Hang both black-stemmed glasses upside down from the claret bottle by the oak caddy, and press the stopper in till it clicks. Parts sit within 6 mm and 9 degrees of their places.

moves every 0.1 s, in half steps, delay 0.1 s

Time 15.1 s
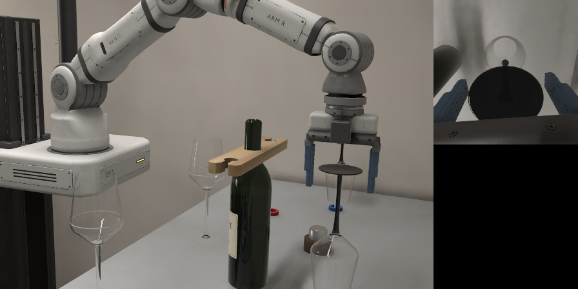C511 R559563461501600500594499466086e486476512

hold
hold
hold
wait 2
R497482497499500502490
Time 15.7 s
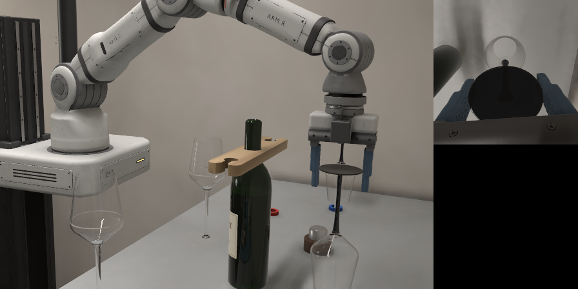C511 R559563461501600500594499466075e486476512

R489464491
R473444476497500500500
R456436459496500502500
R440440444493502502500
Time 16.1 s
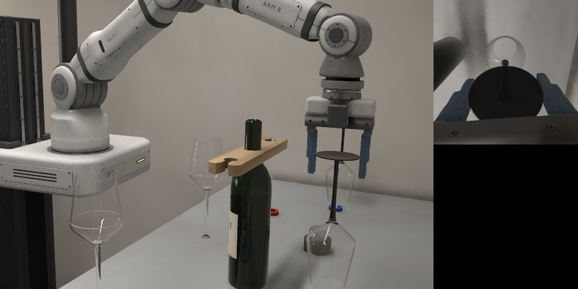C511 R554553456500600498594500466074e482471511

R431450437492502503500
R423462433492502503500
R420470433492502503500
R415480436495502503500
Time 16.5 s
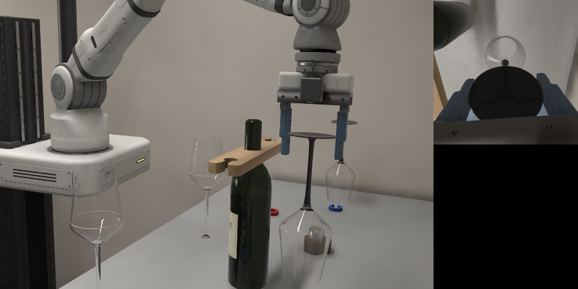C511 R541545443498600493594499465074e475467509

R410486445497502503500
R405494457500504500500
R403504474504504498500
R409514500508504497500
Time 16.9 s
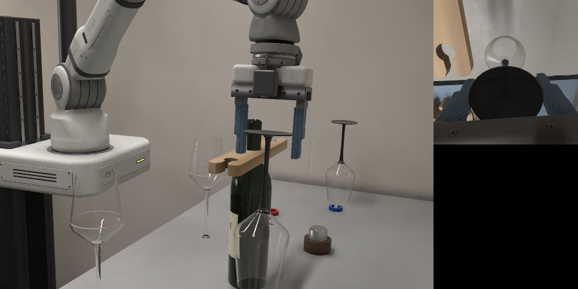C511 R521543431497600492593499463074e466462505

R423520521510506495500
R447516530510504495500
R469512529508502497500
R487506515
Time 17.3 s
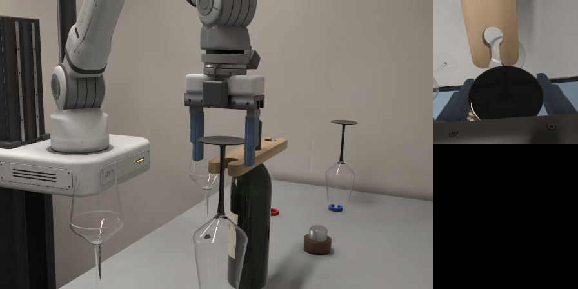C511 R506547435501600499592499460074e456455506

R496502505
hold
hold
R505502512
R513506525500502500500
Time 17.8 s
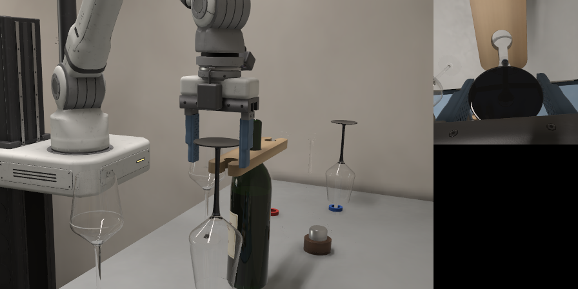C511 R505547436501600500592499460074e455454506

R517510536
R518512540
R520516541
R517518536
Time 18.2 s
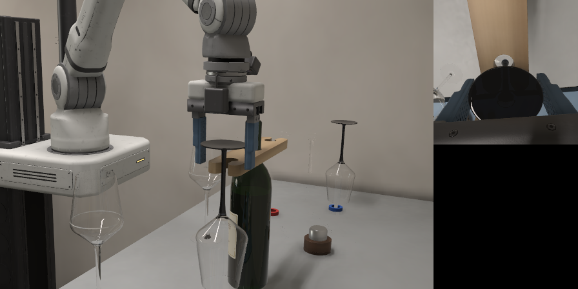C511 R509550444501600500591499459074e456452511

R511522521
R503526508
R500524503
R502518501
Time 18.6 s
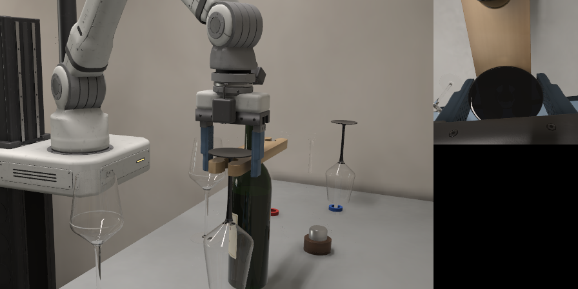C511 R511555448501600500591499459074e458452511

R500508500
hold
hold
R500500500500500500519
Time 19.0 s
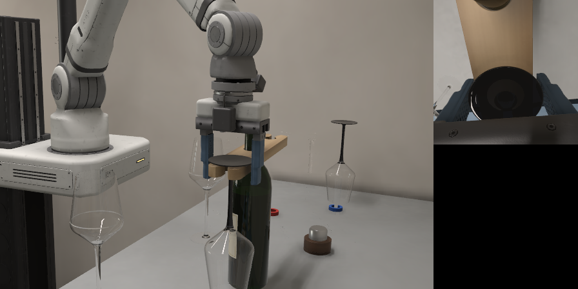C511 R511557448501600500591499459074e458453510

hold
hold
hold
hold
hold
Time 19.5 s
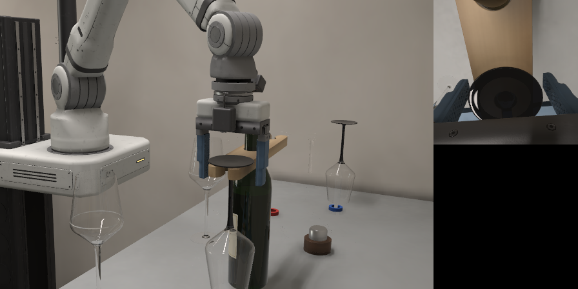C511 R511557448501600500591499459093e458453510

R499496502500500500511
R499480502
R500460503
R507444514
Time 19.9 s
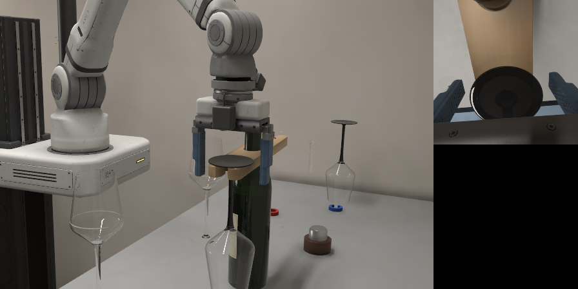C511 R511556448501600500591499459104e458452511

R516436530
R533434556
R546438581
R556450597503498500500
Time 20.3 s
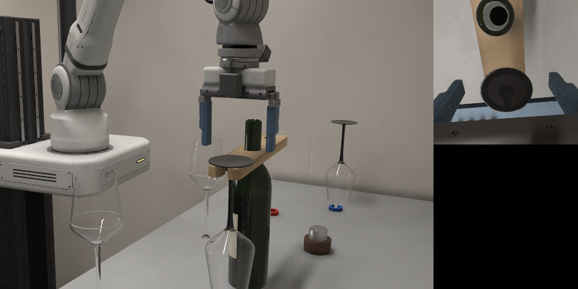C511 R514543455501600500591499459104e456447518

R559464602
R562478605
R562488608503498500500
R564498609504498498500
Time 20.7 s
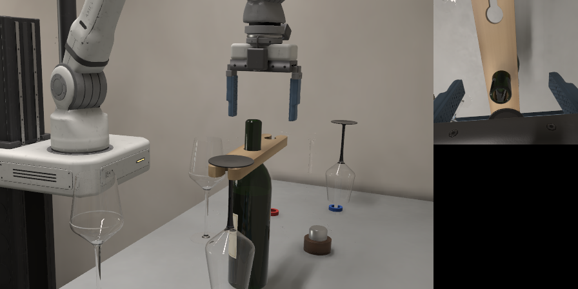C511 R528534480501600501592500460104e458442532

R564502606504498498500
R564504606504498498500
R564504609504498498500
R564504609505498497500
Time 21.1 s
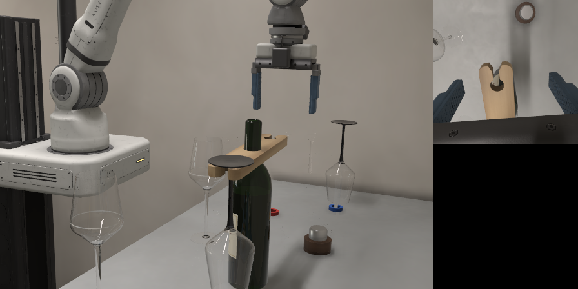C511 R541534504501600503592500461104e463442540

R562502608
R562500608504498498500
R564498609505498497500
R564498606505498497500
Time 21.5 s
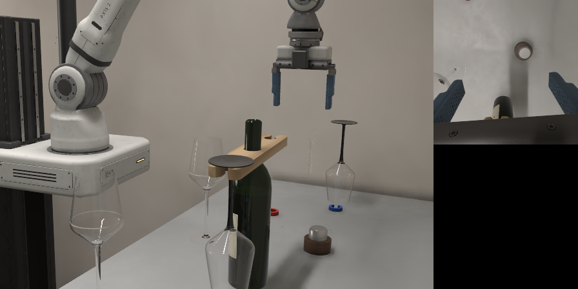C511 R554535528502600506593500463104e469444548

R564496606504498498500
R562494608504498498500
R564494609504498498500
R564494606504498498500
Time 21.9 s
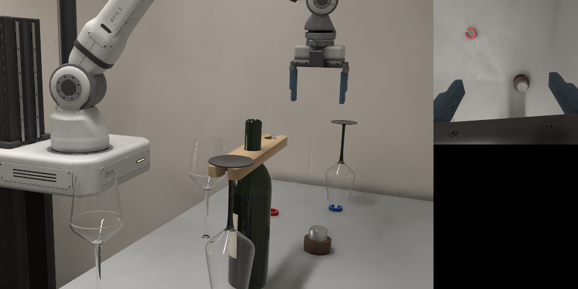C511 R565534549503600508593500464104e475447554

R564496606504498498500
R562502608504498498500
R562510608504498498500
R562522605
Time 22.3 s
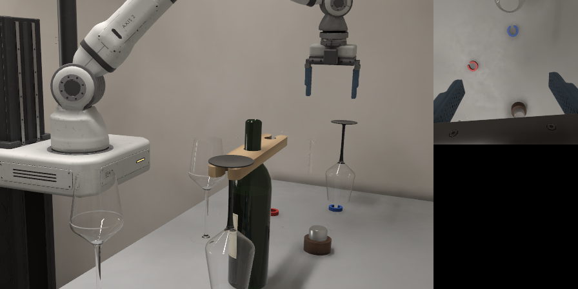C511 R578534573504599511594500465104e485455563

R561532601
R553544591503498500500
R543552578
R530548553
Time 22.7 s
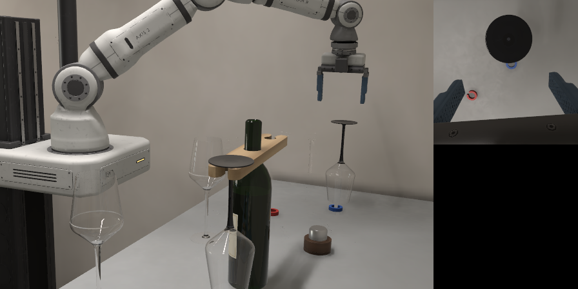C511 R590540595503599512594501466104e497470573

R518536531
R506518511
R500504503
R498498499501500498500
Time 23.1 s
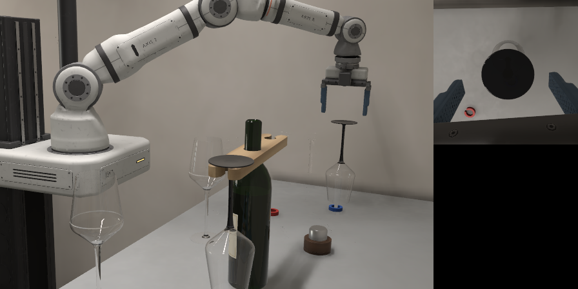C511 R595549603504599513594501466104e502478578

hold
hold
R503518503500500500491
R505538504498500499500
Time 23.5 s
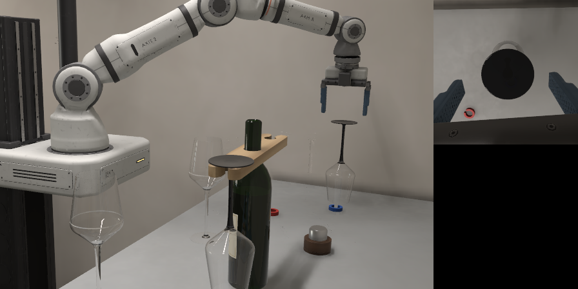C511 R595549603504599513594501466104e502478578

R505554507
R505558507
R503548505
R502532504
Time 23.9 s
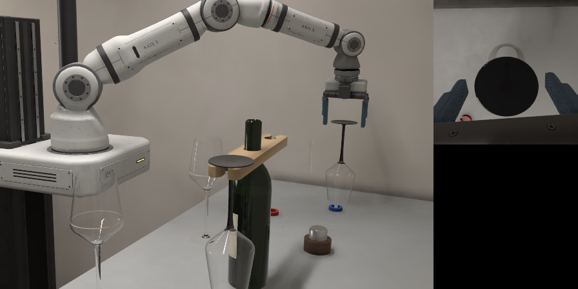C511 R595559604504599513594500466095e503481579

R499514502
hold
R500498500
R500500500501500498474
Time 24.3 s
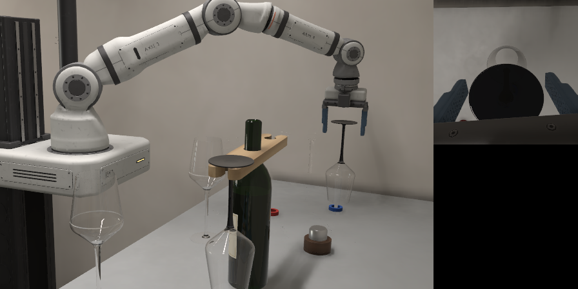C511 R596563605505599513594500466095e504483579

hold
R500498500500500500500
hold
hold
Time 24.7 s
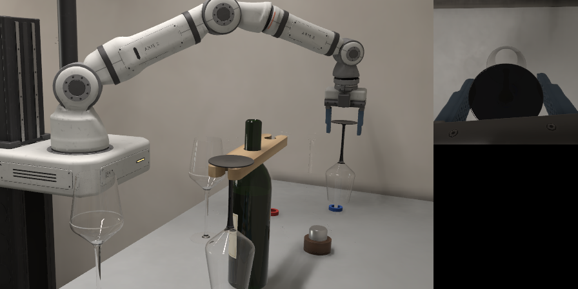C511 R596563605505599513594500466075e504483579

hold
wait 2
R495484496500500500490
R491466486
R478448467
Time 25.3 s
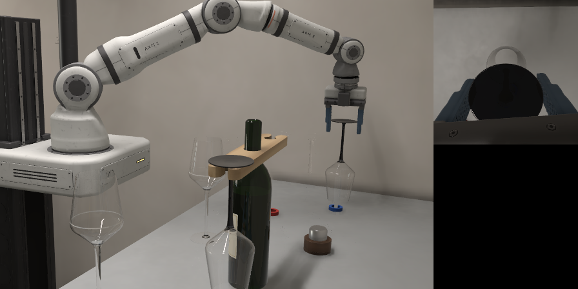C511 R595560604505599513594500466075e503480578

R464442447
R454446431
R448458420
R445472414499502502500
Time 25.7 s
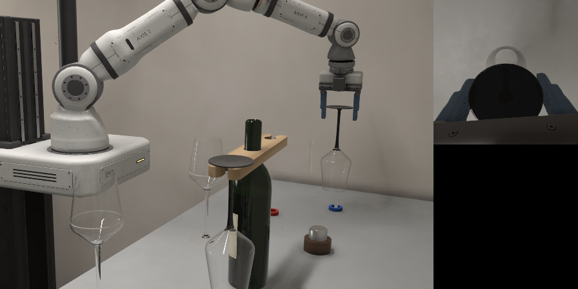C511 R588550592505599513594499466075e497469573

R443480410
R442488412
R442494412500502500500
R443498410
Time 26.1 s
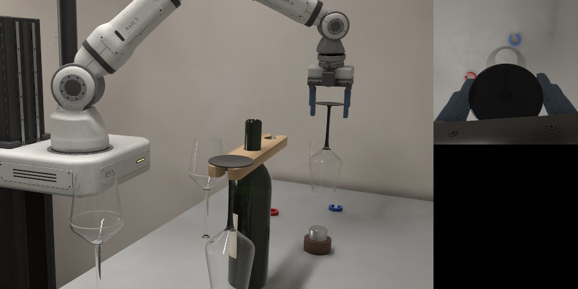C511 R576547572505599513594500465075e487457564

R442498409499502502500
R442496412499502502500
R442496412500502500500
R442496412500502500500
